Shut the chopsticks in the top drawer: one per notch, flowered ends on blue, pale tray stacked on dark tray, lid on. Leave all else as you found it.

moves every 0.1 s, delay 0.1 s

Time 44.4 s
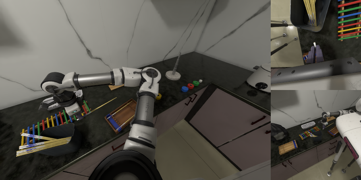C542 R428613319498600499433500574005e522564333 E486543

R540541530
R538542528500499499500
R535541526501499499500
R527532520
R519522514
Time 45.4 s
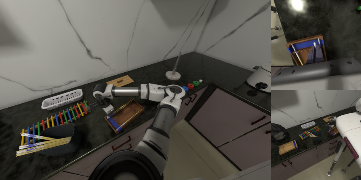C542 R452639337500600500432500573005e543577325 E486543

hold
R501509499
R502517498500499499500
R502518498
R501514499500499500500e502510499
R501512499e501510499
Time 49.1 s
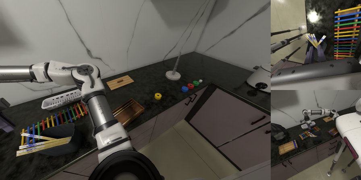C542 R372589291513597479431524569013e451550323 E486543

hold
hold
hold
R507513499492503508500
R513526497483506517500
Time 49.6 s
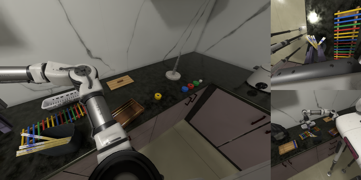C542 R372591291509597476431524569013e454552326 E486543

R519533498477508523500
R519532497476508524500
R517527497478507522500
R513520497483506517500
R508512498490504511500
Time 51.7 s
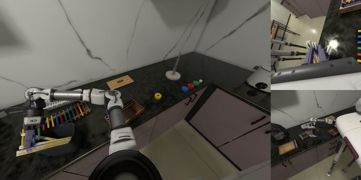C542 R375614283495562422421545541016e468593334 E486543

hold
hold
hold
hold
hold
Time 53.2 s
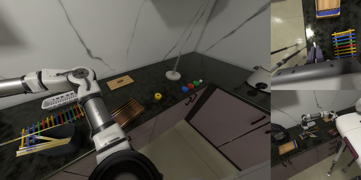C542 R357596274491599489437503578005e445547318 E486543

R552500533505499496500e541504526
R557503534
R558506532500498498500
R558507532500498498500
R558509533500498498500
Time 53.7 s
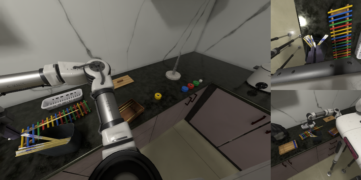C542 R386597292496600498436499577005e471548331 E486543

R558512533500498499500
R557516532500498499500
R556519532500498498500
R554522531500498498500e562510500
R553526530500498499500
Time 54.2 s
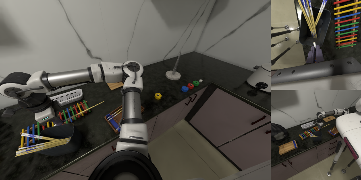C542 R413604308498600498434500575005e504554335 E486543

R552530529
R550533528500499499500
R547536528501498499500
R545538526501498499500
R543540525501499499500
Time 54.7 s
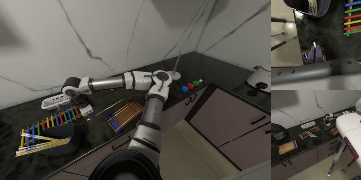C542 R441623324499600499432500573005e533566329 E486543

R540539523501499499500
R531532518
R521522512
R512511507
R505505503
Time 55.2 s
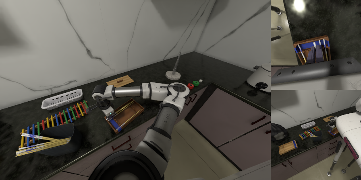C542 R456638333500600500431500572005e546573322 E486543

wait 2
R500500500
hold
R500501500
R501509501
R501516501
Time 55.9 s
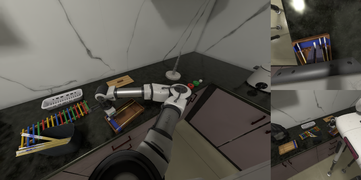C542 R456640333500600500431500572005e546574322 E486543

R501517501
R501514501
R501512500
R500510500500499500510
R500506500500499500505
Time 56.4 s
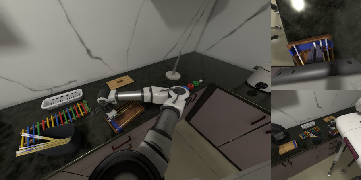C542 R456647333500600500431500572005e546577322 E486543

hold
R500500500
hold
hold
hold
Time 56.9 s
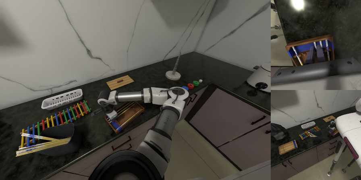C542 R456648333500600500430500572010e546578322 E486543

hold
R500486500
R499472499500500500504
R492459495e493481503
R483454491499500499500e484480509
R472450486498500499500
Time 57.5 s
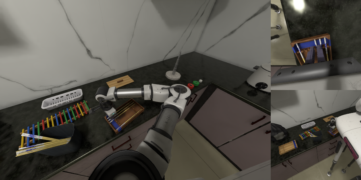C542 R453632332500600500430500572014e544570324 E486543

R466449482498500499500
R462451479498500499500
R460453478497500499500
R457456477497500499500
R454460475497500499500
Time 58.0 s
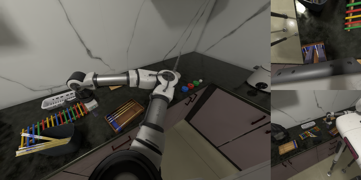C542 R433607321502600495430505572014e522556331 E486543

R451465473497500499500
R449469472497500499500
R447475471497500499500
R445480471497500500500
R444485470497500500500
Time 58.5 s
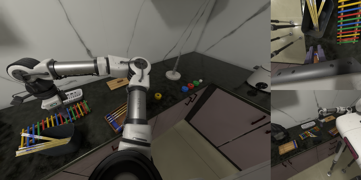C542 R409592307504599491430510571014e491546333 E486543

R443489469497500499500
R443493469497500499500
R447497471497500500500
R458499477498500500500
R471499485
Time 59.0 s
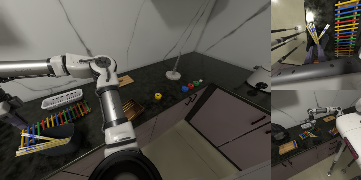C542 R379588290507599485431516570014e461544326 E486543

R484500493
R493500497
R498501499499500500500
R500500500
hold
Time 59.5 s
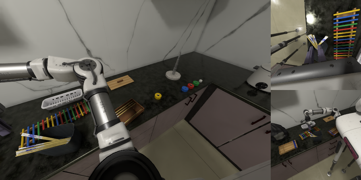C542 R374588288507598484431516570014e456545324 E486543

hold
hold
R504514501492501509500
R509527501484503517500
R514535503477505523500
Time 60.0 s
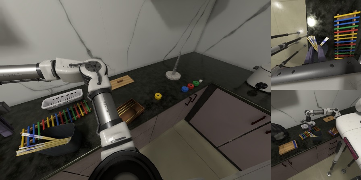C542 R377595288491595470430516570014e465552330 E486543

R514535502475506525500
R511529501478505522500
R509521500483504517500
R505513500490502511500
R503506500495501505500
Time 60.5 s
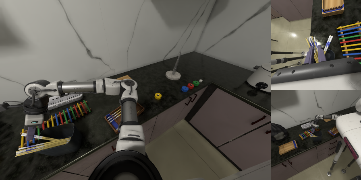C542 R381606289462575446430515570014e491582339 E486543

R501502500
R500501500500500500500
hold
hold
R495504497494492495500
R490507494487485489500
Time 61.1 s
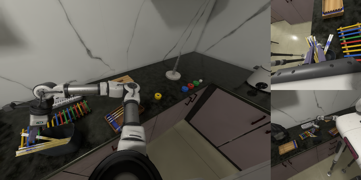C542 R381607289465573441428519567014e489584339 E486543

R487510492483481486500
R488510490484482487500
R492510488490488491500
R496510488
R499508490
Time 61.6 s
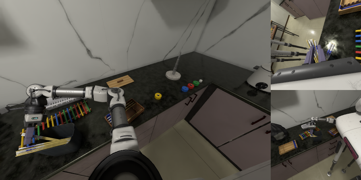C542 R376612284494562422421545541014e470590335 E486543

R500506492500500500486
hold
hold
hold
hold
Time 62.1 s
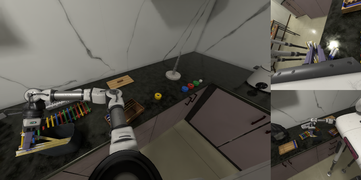C542 R376614281494562422421545541009e469591335 E486543

R500500500
hold
hold
R493490495501502501500
R484478490504505503500
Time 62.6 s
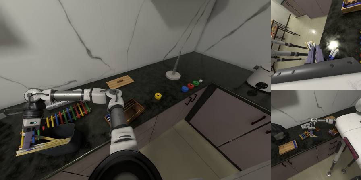C542 R374611280492562422421543543006e469591334 E486543

R472468485513512508500
R465464482522518511500
R467470483530516503500
R473479487536512492500
R480487492538509483500
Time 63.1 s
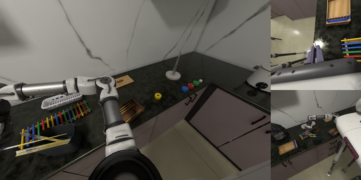C542 R359597272478591465433513573006e458561330 E486543

R490489498536507481500e447446453
R514492511525504485500e478475477
R538496523514501491500e513499508
R553500532505499496500e540508527
R558503533502498498500e553507530
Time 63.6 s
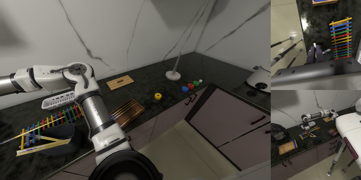C542 R370595279495600497438500578006e453548323 E486543

R559505532e559505527
R559507531500498498500
R559510532500498498500
R559513532500498498500
R558515531500498499500e565509508
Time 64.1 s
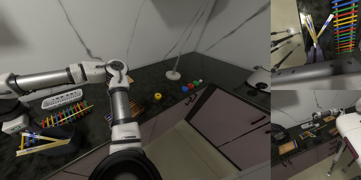C542 R403600298497600499435499576006e485551334 E486543

R557519530500498499500e566510503
R556523530500498499500e565514499
R554526530500498498500
R552530529500498498500
R550533527500498499500
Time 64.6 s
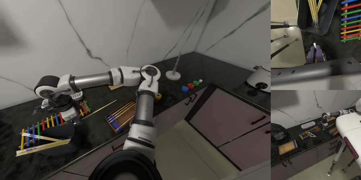C542 R429612313498600499433500574006e519560333 E486543

R548536526501498499500
R547538526
R544540525501499499500
R540540522
R532532517500499499500
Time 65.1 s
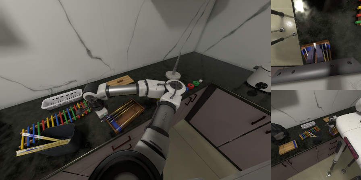C542 R453632326500600500431500573006e544572323 E486543

R522522512
R512512507
R505505503
hold
R500500500
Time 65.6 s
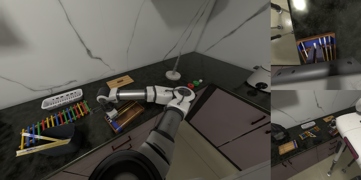C542 R459638330500600500431500572006e550575319 E486543

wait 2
R500509500
R500517500
R500518500501499500500
R500514500
R500512500
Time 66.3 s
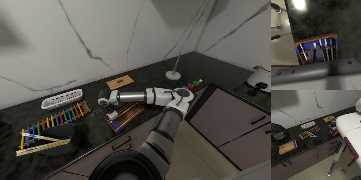C542 R459645330500600500430500572006e549578320 E486543

R500510500500500500510e499511500
R500506500500500500504e502509499
Re502504499
hold
hold
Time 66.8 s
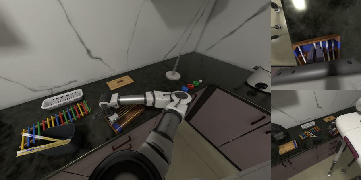C542 R459649330500600501430500572015e550582320 E486543

hold
hold
R500500500
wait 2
R500486501
R498471500500501500504
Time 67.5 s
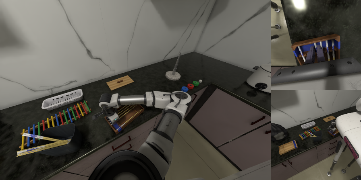C542 R459647330500600500430500572010e550581320 E486543

R491459497499501500500
R481454494498502500500
R472450492497502499500
R464449490497503499500
R459450487496504499500
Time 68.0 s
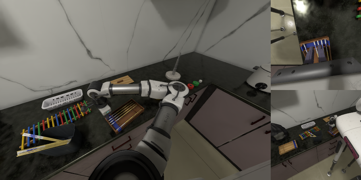C542 R448622326501600497433503574014e539568326 E486543

R457452486496504499500
R454455486496504499500
R451459485495504500500
R448464484495505500500
R445468484495505500500
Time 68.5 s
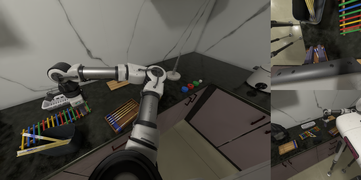C542 R421598317502599488440511579014e512555334 E486543

R442473482495505499500
R440479481495505500500
R439485481495505500500
R438489482494506500500
R438493482494506500500
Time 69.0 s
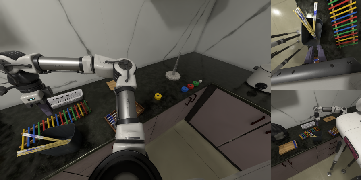C542 R389588307502597477448520583014e480549333 E486543

R441496482495505501500
R453499486496504501500
R468500491498503501500
R483501496499502501500
R493500499
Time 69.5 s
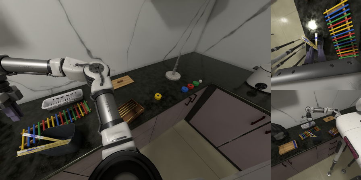C542 R371587301500596472452524584014e460550327 E486543

R498500500
hold
hold
hold
R504514499494503510500
R507528497488506520500
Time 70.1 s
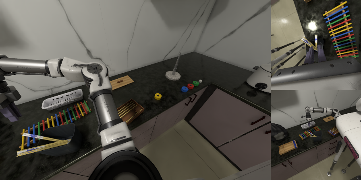C542 R371591301490594467452524585014e463552330 E486543

R511536498484508528500
R512535496483508530500
R511529495485507527500
R508522496488506521500
R505513498493504513500
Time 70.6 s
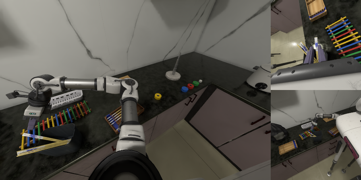C542 R376606299448570451453524585014e494582339 E486543

R502506499496502506500
hold
R500501500
hold
hold
R495503500490495498503
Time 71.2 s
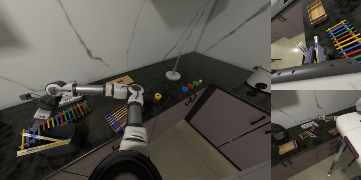C542 R376607299446567449452526584014e497587339 E486543

R490506500479489495500
R486509500473486494500
R485508498473487494500
R488508492482491496500
R492507488492496499500
